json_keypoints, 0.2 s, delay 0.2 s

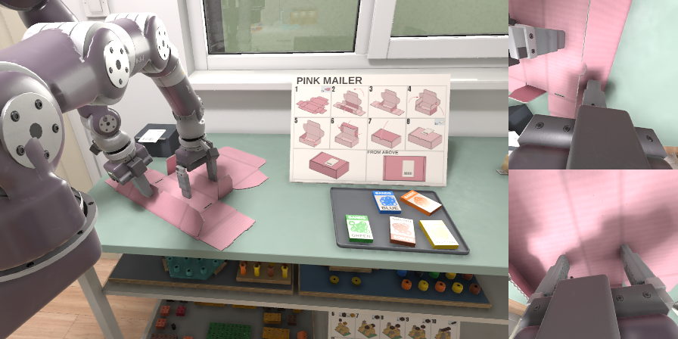R 542 -3 15, 0 -1 -100, 98 -17 0, 90. L 423 77 47, 24 -7 -97, -95 16 -25, 0. Base. Camera -47 -510 524, 74 42 -52, 47 -88 -4
{"right": {"points": [541.8, -1.9, 134.8, 487.7, 7.0, 14.7, 595.9, -12.0, 14.8]}, "left": {"points": [393.6, 86.1, 162.7, 413.1, 79.0, 44.1, 432.2, 75.8, 49.2]}, "base": [0.0, 0.0, 0.000]}

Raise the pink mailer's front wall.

{"right": {"points": [537.2, -1.6, 122.4, 481.4, 6.4, 3.0, 590.2, -12.1, 1.9]}, "left": {"points": [408.3, 84.2, 147.4, 423.8, 77.8, 28.2, 443.1, 74.6, 32.6]}, "base": [-0.2, 0.0, 0.000]}
